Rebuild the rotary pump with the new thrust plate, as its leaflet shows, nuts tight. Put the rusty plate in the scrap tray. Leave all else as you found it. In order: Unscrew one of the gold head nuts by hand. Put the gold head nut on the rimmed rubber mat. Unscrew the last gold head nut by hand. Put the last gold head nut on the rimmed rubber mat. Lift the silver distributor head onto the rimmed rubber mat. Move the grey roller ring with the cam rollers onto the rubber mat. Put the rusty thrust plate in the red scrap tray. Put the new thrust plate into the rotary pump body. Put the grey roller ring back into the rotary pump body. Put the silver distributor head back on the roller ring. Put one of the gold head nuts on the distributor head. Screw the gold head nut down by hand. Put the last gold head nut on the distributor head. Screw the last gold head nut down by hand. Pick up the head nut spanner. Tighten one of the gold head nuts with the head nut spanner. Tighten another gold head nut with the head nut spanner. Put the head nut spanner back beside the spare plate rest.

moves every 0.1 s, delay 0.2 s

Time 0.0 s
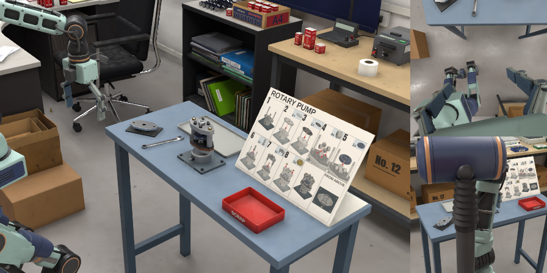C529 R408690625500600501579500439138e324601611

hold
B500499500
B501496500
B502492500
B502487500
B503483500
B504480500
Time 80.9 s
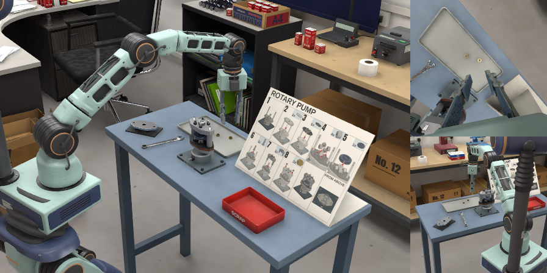C529 R529714670501600501598499519047e454636625

R474466463499483501500
R464474465499483501500
R458484468499484501500
R460501474500487500500
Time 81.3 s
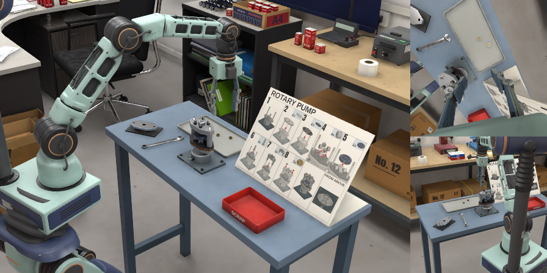C529 R521697654501600501590499543070e443620613

R469519481499490501500
R483529489499495501500
R495531497
R500524500
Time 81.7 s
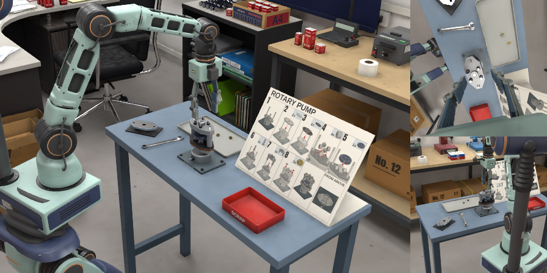C529 R504697642501600501580498560070e427609603

R500515500
R499507500
R500502500500500500472
hold
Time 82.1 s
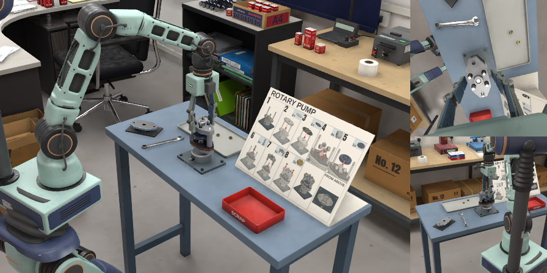C529 R503707641500600501579499561070e429609603

hold
hold
hold
hold
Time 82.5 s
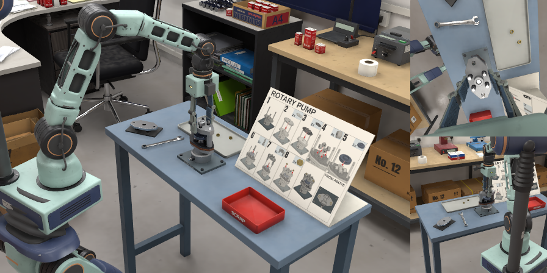C529 R503708641500600501579499561054e429609603

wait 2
R500490500
R501480500
R501471500
R501465500
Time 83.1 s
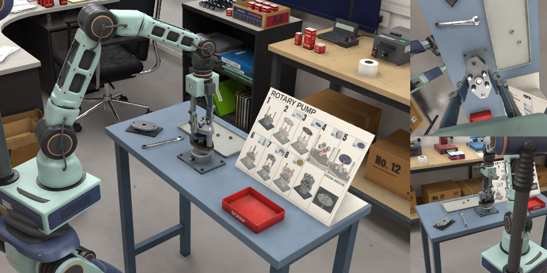C529 R503706641500600501579500561053e428609603

R500463500
R501465502
R504468514
R507474528
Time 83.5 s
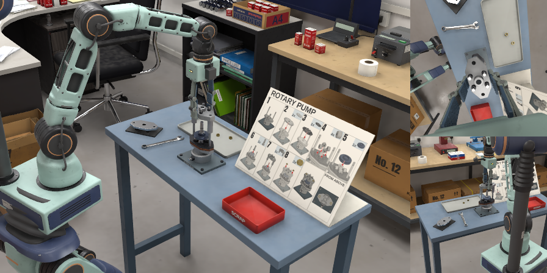C529 R503692641500600501579499561053e426608602

R510490542
R513505553
R512515557
R508520555
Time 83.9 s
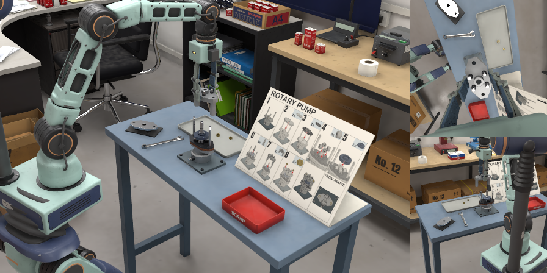C529 R506682652500600501579500561053e431611607

R501529548e512522530
R494539541
R487547532
R484549524
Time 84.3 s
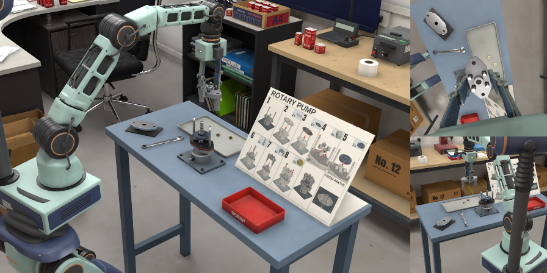C529 R510691676500600500579500561053e441622622

R484550517
R488549512
R493539506
R498526501
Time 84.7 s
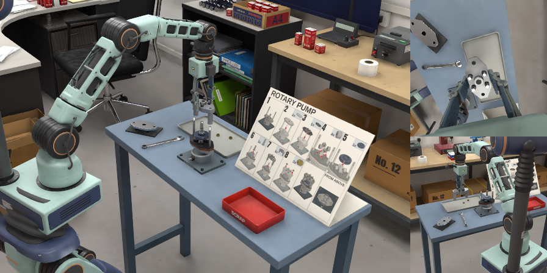C529 R504713688500600501579499561053e441627628

R499515499
R500508499
R500503499
hold
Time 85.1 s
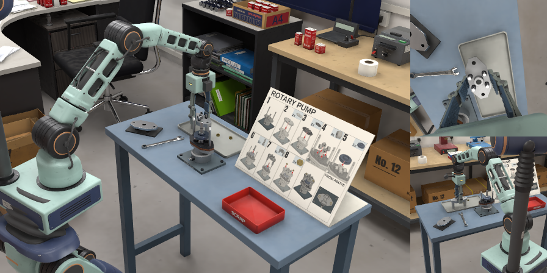C529 R502727690500600501579499561053e442629631

hold
R500500499500500500516
hold
hold
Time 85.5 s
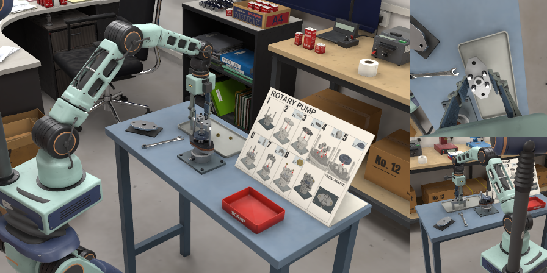C529 R502727690500600501579499561054e443629631

hold
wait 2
R500496500
R500489500
R500478501
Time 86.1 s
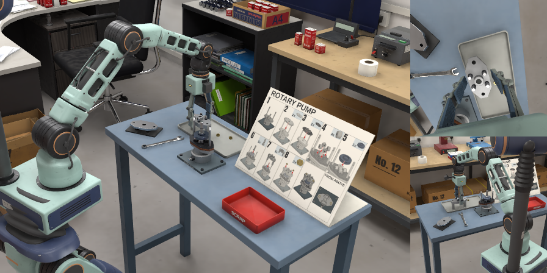C529 R502727689500600501579499561070e443629631

R501468499
R501460489
R501455477
R501459463
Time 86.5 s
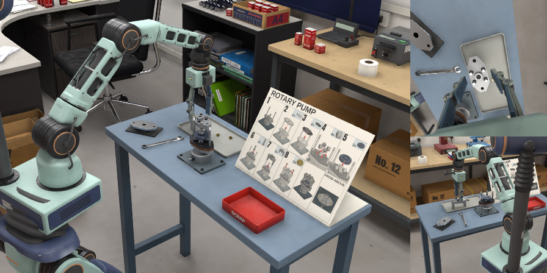C529 R502718689501600501579499561070e441627629

R501467454
R502471450
R502472449
R502477447
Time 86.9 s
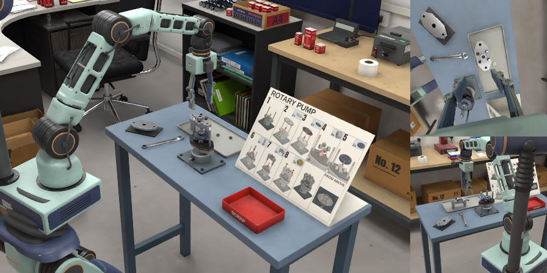C529 R502701674501600501579498561070e435617618

R502486446499500501500
R502505453
R501525465
R501536481
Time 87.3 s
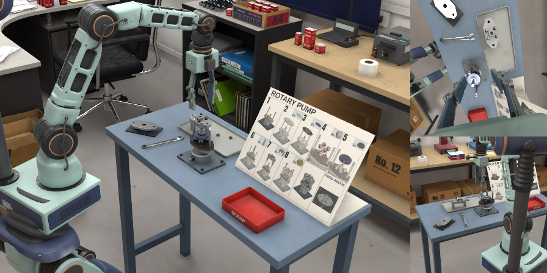C529 R503691651501600502579498561070e428609606

R500540493
R499541500
R500540501
R500531500
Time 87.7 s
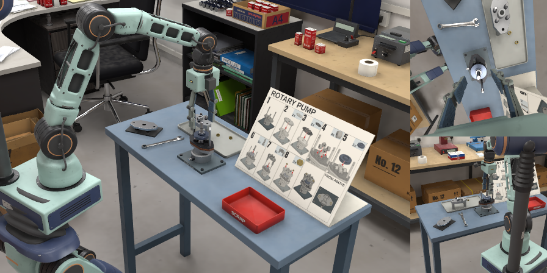C529 R503705641500600501579499561070e428609603

R500521500
R499510500
R500503500500500500476
hold
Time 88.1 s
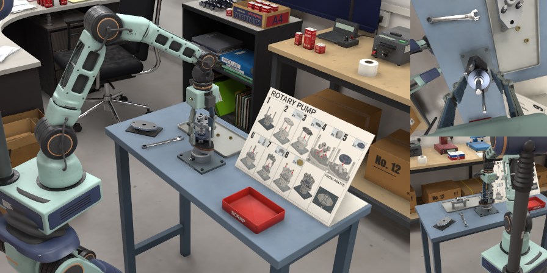C529 R503719641500600501579500561070e432612605

R500499500
hold
hold
hold
hold
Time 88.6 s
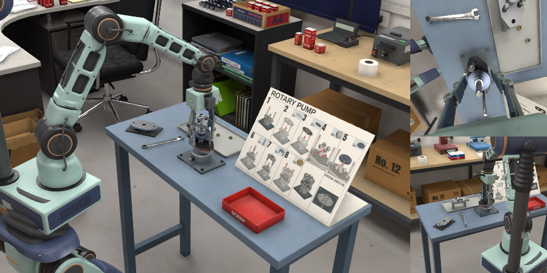C529 R503720641500600501579500561066e433612605

hold
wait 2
R500495500
R501489500
R501479500
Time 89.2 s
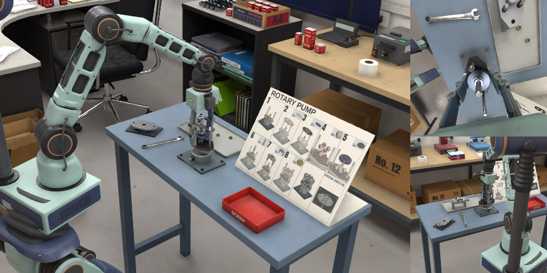C529 R503720641500600501579500561058e433612605

R500472500
R500469500
R501467501
R501467500
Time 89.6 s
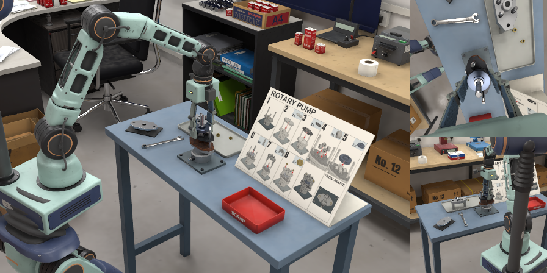C529 R503711641500600501579500561058e430610604

R501468501
R505466505
R510466511
R518479521
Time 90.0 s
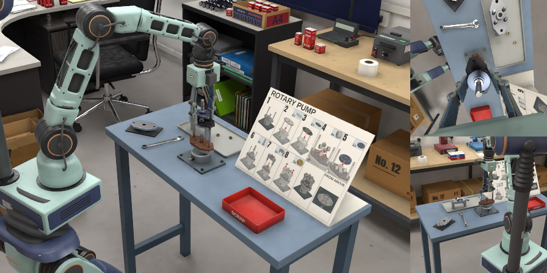C529 R504697641500600501579500561058e427609603

R525495529
R528509532
R526516530
R523523527
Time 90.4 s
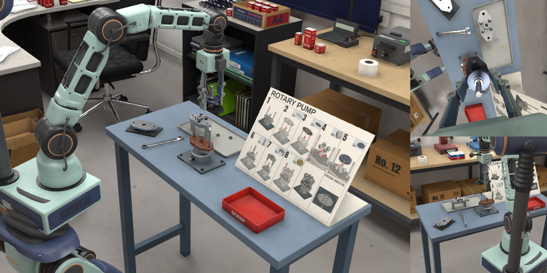C529 R513691651499600500579501561058e435613608

R520529523
R515534517e514519516
R511538513501500499500
R509540510
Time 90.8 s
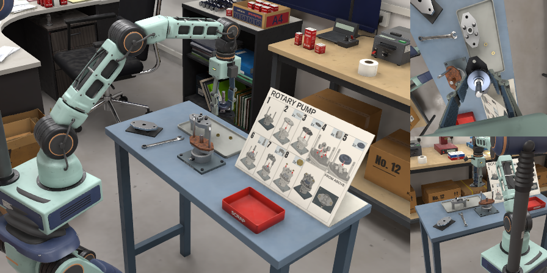C529 R523702662499600500579501561058e447625617

R507540508
R505540507
R503540505
R501535501
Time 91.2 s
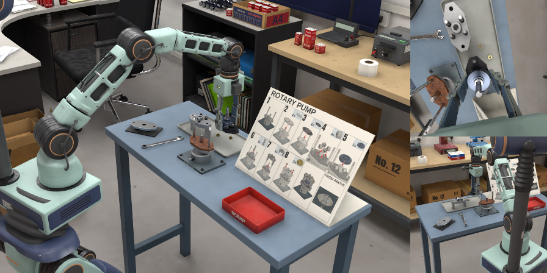C529 R526721667500600501579500561058e452632622

R499528499
R499518499
R500510500
R500503500
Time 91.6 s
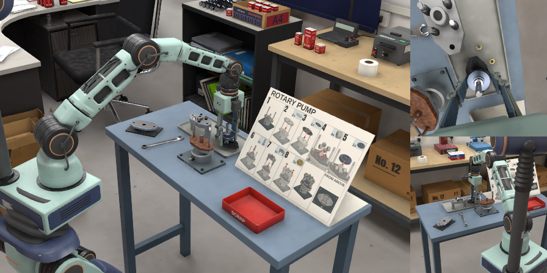C529 R527736667500600501579500561058e456637624

hold
hold
R499501499500500500513
hold
hold
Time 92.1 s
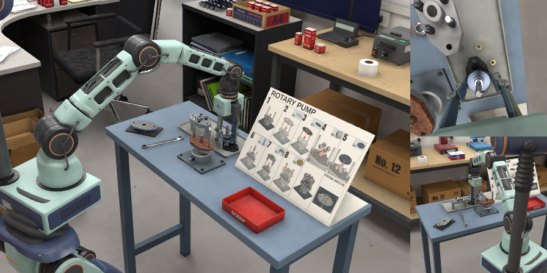C529 R527738668500600501579500561058e457639624

R500500500
hold
hold
hold
hold
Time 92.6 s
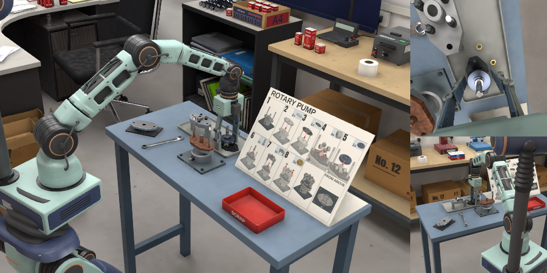C529 R527738668500600501579500561071e457638624

R500489500
R500474500
R501454500
R500440499
R495437494
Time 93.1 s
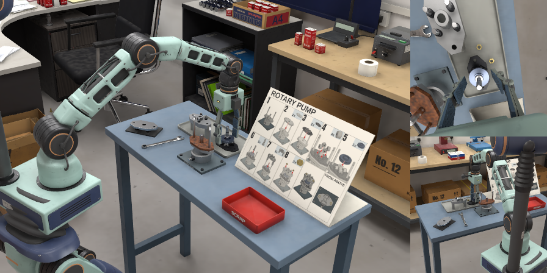C529 R527730667500600501579500561071e455637624

R489439487
R481445478
R474452470
R467466463
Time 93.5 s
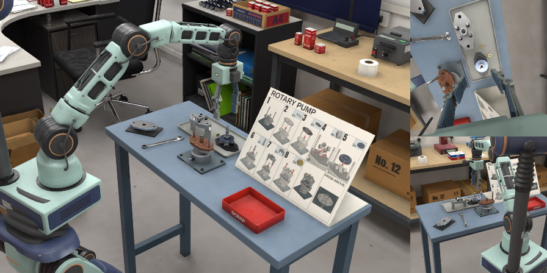C529 R524703664501600501579499561071e449628619

R463482458
R466506461
R473526470
R484539483
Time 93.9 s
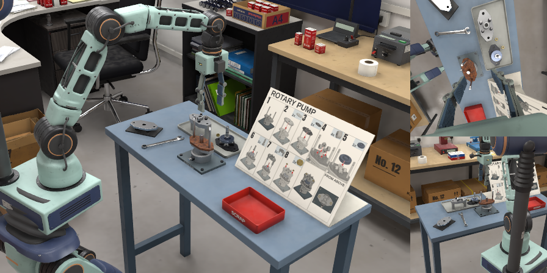C529 R509691647501600502579498561071e433613607

R495543494
R500544500
R500543500
R499533500
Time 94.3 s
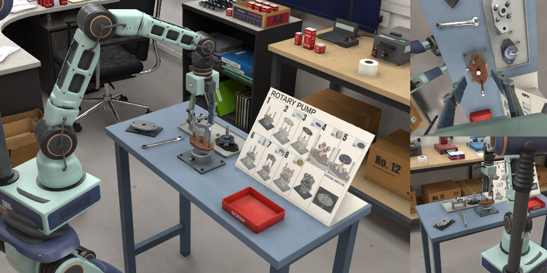C529 R503708641500600501579499561071e428609603

R499522500
R500511500
R500503500500500499475
hold
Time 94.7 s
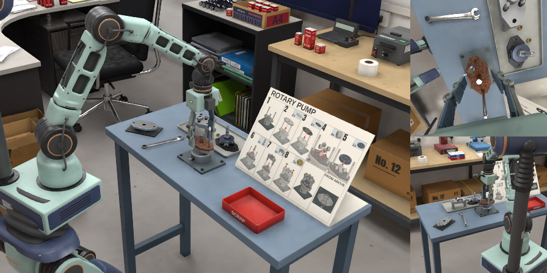C529 R503721641500600501579500561071e433612606

hold
hold
hold
hold
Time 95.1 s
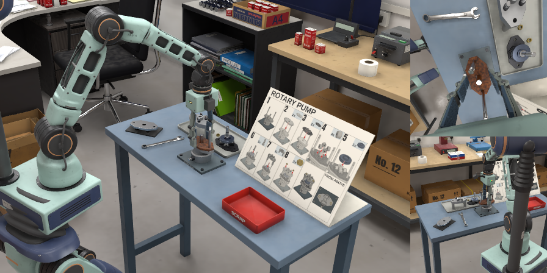C529 R503722641500600501579499561058e433612606

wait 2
R500492500
R501484500
R501475500
R501470501
R500468500
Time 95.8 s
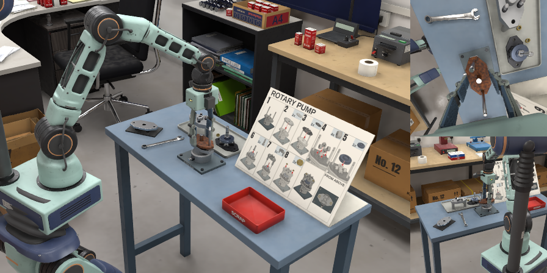C529 R503718641500600501579499561058e432611605

R500469500
R500469500
R502469499
R507468488
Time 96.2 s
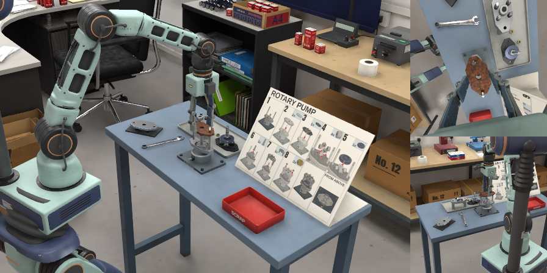C529 R503705641500600501579499561058e428609603

R515470473
R522480458
R528495448
R530506444
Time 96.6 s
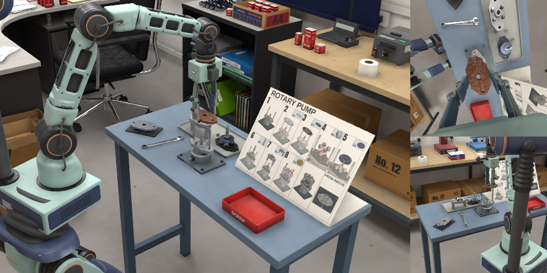C529 R506692635500600501579499561058e427608601

R530512444
R528520446
R526527449
R526533451e526514493
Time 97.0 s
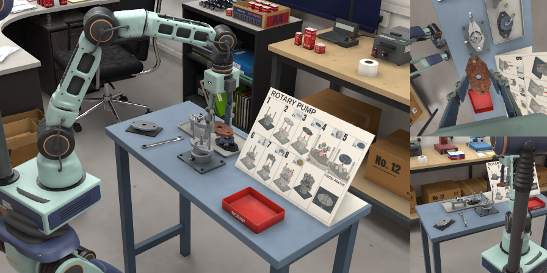C529 R518693611500600501579499561058e433610595

R525535453
R524535455
R524535454
R523534455
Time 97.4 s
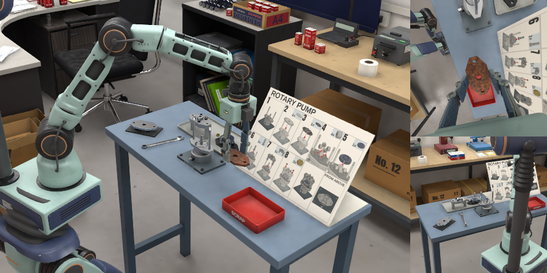C529 R530707589500600501579500561058e445617591

R521531460500500500500
R515522472
R509513483
R504504494
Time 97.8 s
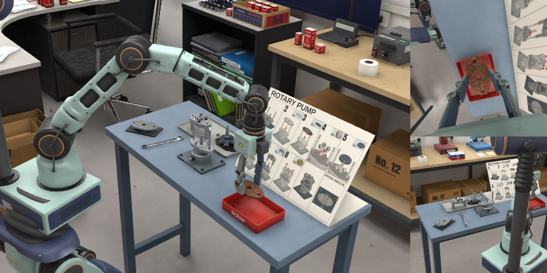C529 R539722570499600501579500561058e457627583

hold
hold
R500499500
hold
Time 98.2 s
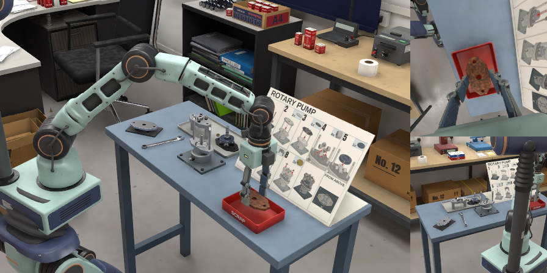C529 R542726565500600501579500561058e460630581

hold
hold
R499504500
R499512499
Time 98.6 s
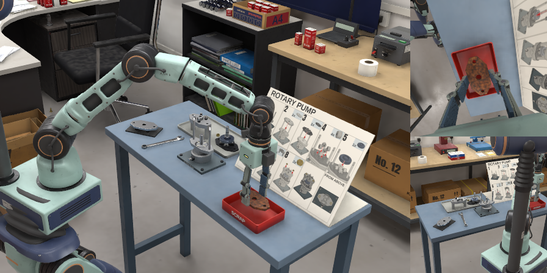C529 R542726565500600501579500561058e460630581

R499520499
R499524500
R499520501500500499500
R500514500
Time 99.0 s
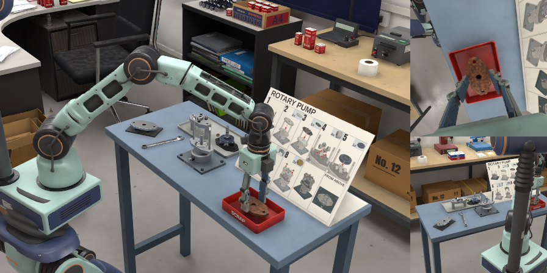C529 R542733565499600501579500561058e462631581

R500505500
R500501500
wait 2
R500502500500500500510
R500502500500500500508
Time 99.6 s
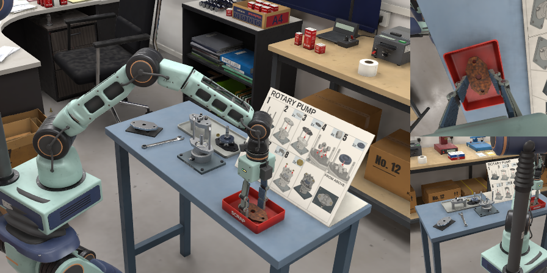C529 R542738565500600501579499561058e463633580

hold
hold
hold
hold
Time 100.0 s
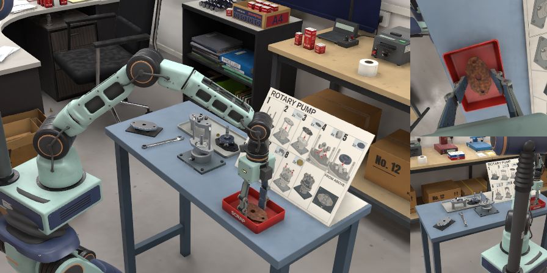C529 R542738565500600501579499561066e463633580

R500496500
R500490500
R500482500
R497475502
R485470513500498500500
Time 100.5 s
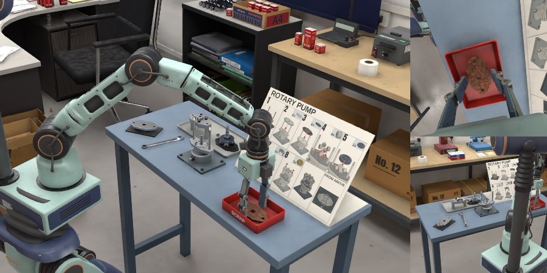C529 R542735565500600501579499561066e462632580

R469470526500496500507
R456481537500495500500
R449495542500494501500
R447503544500494501500
